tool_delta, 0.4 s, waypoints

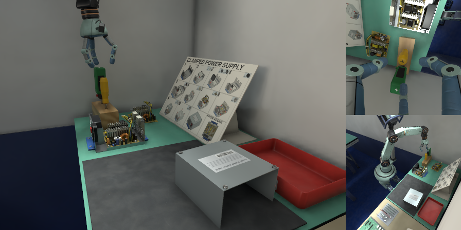R -273 78 862, 11 99 4, -99 11 -10, 70, tips 0 -43 146, 37 22 146, -37 22 146. Base. Camera 330, 0 31 95, 100 -1 0

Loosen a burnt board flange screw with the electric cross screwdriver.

R415524502488504516501i500500500m500501500 B500500500
